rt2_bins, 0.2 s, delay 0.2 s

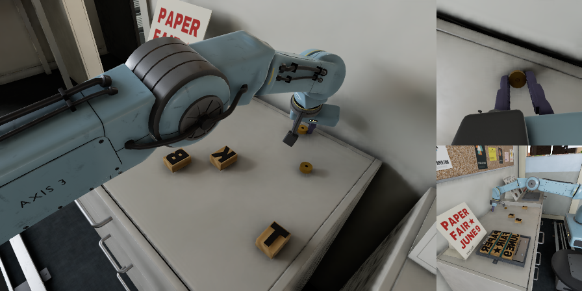R 834 -35 17, 31 17 -93, 50 -87 0, 26. Base. Camera 305 -266 434, 53 52 -67, 71 -70 2

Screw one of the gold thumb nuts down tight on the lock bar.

0 128 128 141 128 128 128 199 128 128 128
